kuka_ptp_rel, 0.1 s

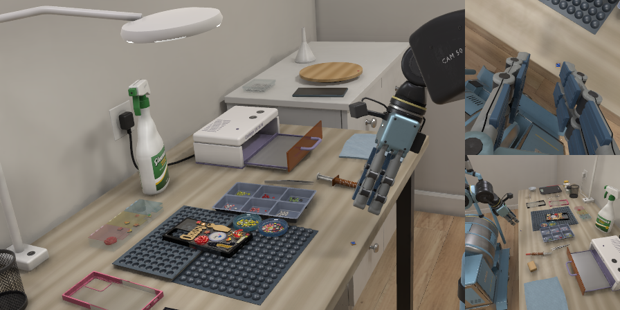R joints -97 -9 122 18 70 -14, 121 477 105, -34 31 -89, 91 34 -23, 38. Camera -836 181 618, 79 47 -38, 47 -87 -11

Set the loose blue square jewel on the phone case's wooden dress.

PTP_REL {A1 0.00, A2 -0.46, A3 1.24, A4 -0.42, A5 -2.26, A6 -2.95}
GRIP(33.3)
